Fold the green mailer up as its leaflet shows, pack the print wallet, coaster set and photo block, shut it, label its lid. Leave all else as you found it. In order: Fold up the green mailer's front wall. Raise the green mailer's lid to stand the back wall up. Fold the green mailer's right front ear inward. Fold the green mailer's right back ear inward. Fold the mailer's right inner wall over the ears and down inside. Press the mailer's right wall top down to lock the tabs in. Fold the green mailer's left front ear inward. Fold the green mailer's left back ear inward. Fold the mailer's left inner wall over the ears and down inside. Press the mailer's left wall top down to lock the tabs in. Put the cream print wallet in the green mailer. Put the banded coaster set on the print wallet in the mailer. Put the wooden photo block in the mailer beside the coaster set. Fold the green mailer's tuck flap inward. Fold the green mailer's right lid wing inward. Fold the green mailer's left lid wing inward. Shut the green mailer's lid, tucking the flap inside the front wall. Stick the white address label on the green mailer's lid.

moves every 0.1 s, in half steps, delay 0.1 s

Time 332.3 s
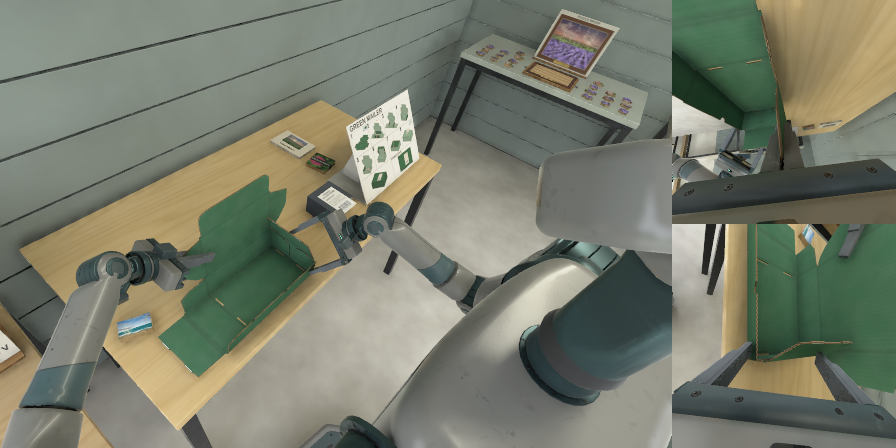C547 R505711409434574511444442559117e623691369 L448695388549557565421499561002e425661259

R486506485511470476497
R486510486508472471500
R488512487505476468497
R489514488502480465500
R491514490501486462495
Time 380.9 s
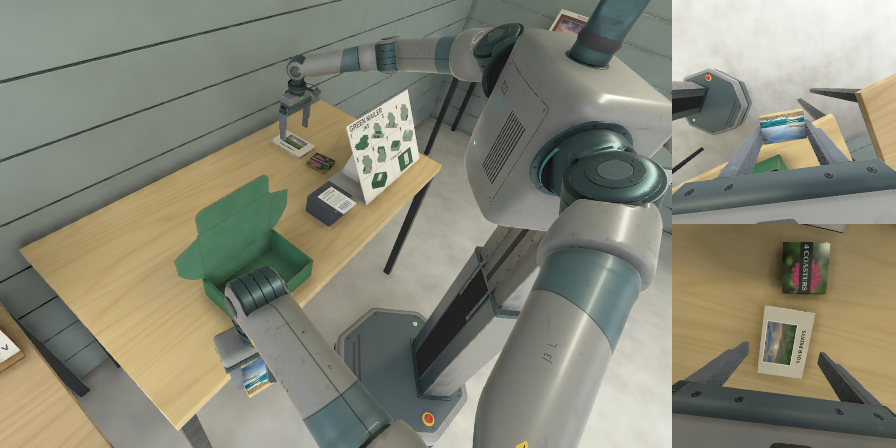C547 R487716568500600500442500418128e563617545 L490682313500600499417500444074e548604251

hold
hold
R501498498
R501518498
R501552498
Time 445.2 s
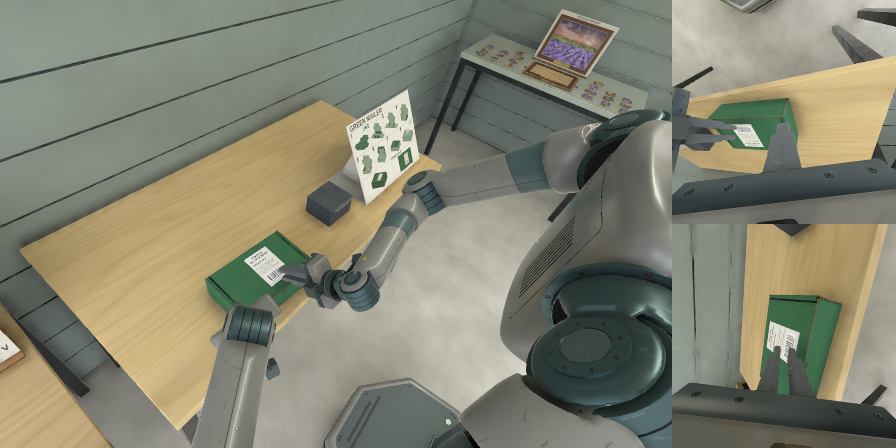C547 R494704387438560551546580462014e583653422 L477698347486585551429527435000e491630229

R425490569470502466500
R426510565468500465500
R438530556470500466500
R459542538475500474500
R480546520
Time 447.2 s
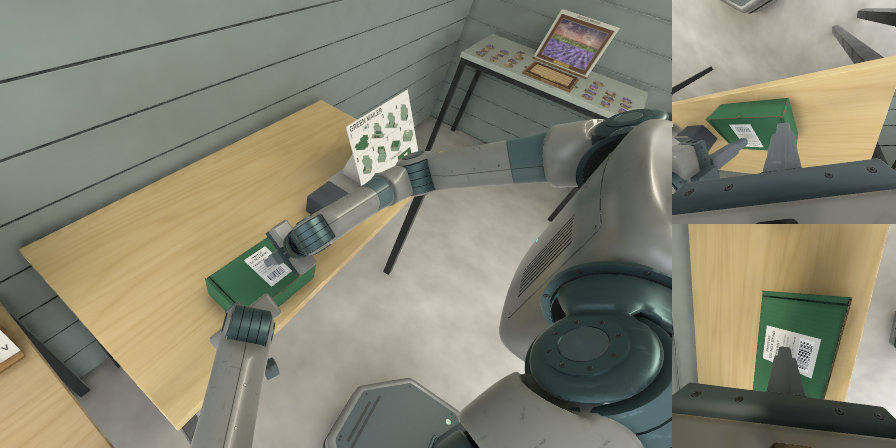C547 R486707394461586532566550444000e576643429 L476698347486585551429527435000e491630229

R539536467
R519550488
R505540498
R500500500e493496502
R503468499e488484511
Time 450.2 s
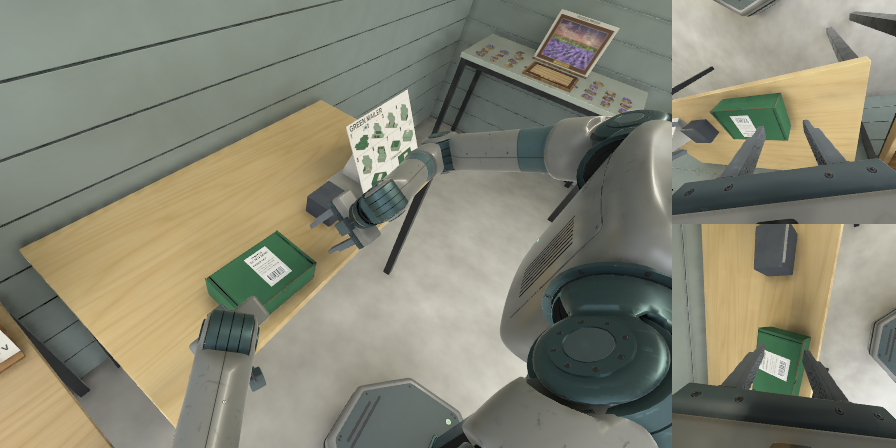C547 R520683403461586532566550444070e595637449 L472685338486585551429527435070e490619220

hold
hold
hold
hold
hold
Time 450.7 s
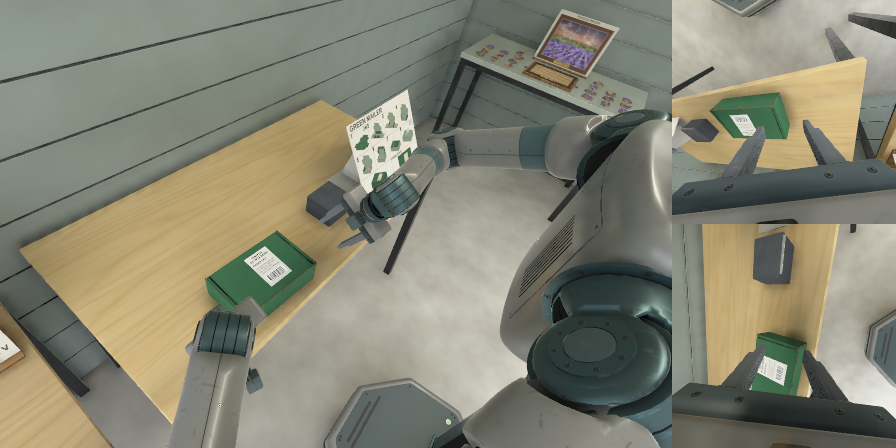C547 R524681405462587532566550444070e598637452 L471684337486585551429527435070e490618219

hold
hold
hold
hold
hold
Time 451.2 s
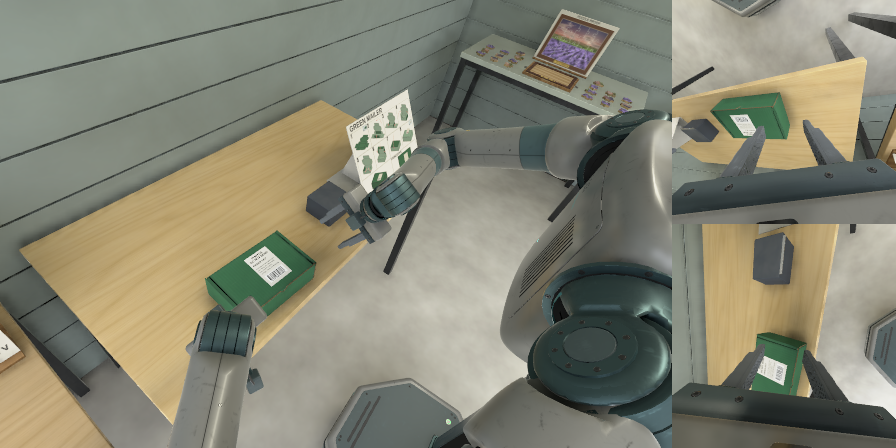C547 R524681405462587532566550444070e598637452 L471684337486585551429527435070e490618219

hold
hold
hold
hold
hold
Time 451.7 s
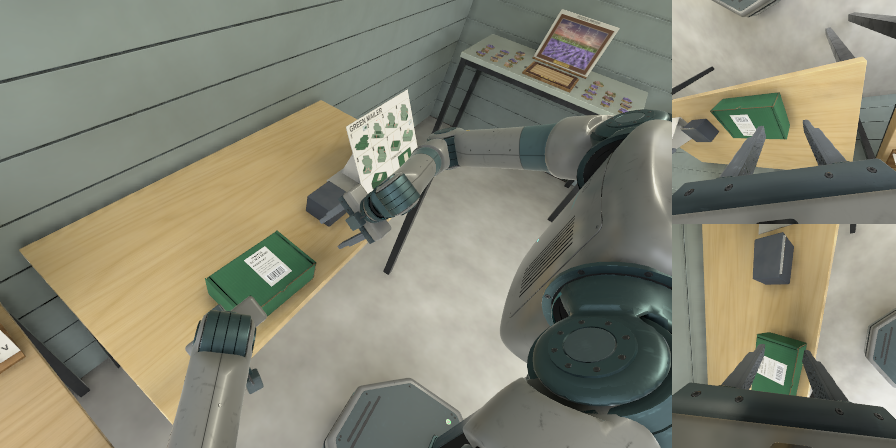C547 R524681405462587532566550444070e598637452 L471684337486585551429527435070e490618219

done
